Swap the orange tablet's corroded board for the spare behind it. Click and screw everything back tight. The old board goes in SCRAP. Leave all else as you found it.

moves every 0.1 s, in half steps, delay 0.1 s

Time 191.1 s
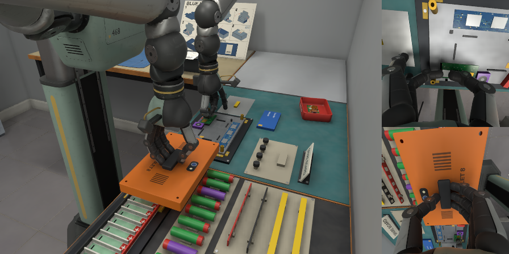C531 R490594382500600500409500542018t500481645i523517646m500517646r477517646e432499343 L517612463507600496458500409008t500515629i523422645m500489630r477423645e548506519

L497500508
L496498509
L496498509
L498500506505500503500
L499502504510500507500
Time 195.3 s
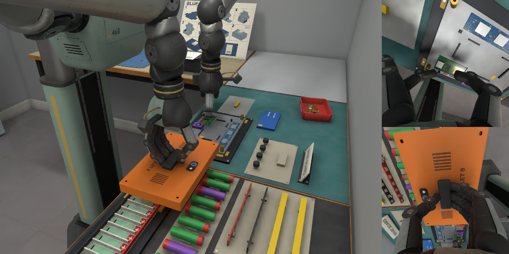C531 R490594382500600500409500542018t500481645i523517646m500517646r477517646e432499343 L514607460499600505501505400033t500526629i523400631m500475631r477398629e547505515

L477494470498416499500e494502474
L477494470498416499500e497514476
L479496471498416499500e497518476
L480504476499424497500e497520473
L482512480501438498500e497514476
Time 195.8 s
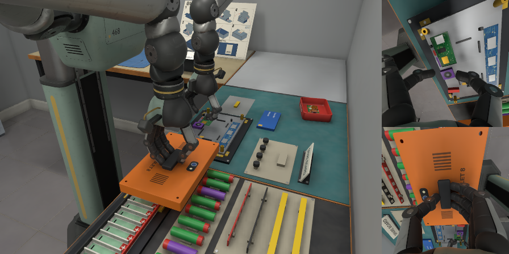C531 R490594382500600500409500542018t500481645i523517646m500517646r477517646e432499343 L508606451497600502572503431037t500528629i523400631m500474631r477398629e545505507

L488512489500458500500e494506481
L495506497e497500493
L499500502500496500500
hold
hold
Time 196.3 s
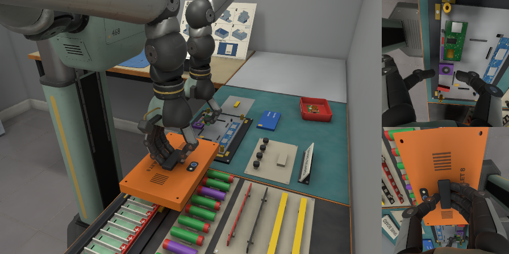C531 R490594382500600500409500542018t500481645i523517646m500517646r477517646e432499343 L506608448497600501591503458037t500528629i523400631m500474631r477398629e544507503

L499506502498500499500
L499512502498498499500
L498514503498496499500
L499514502
L499512502500498500500
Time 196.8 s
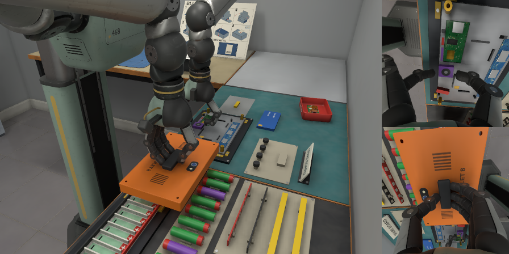C531 R490594382500600500409500542018t500481645i523517646m500517646r477517646e432499343 L506611448498600501592502460037t500528629i523400631m500474631r477398629e544508503

L499508502
hold
hold
Lt500497500i500498498m500502500
Lt500494500m500505500
L501500503
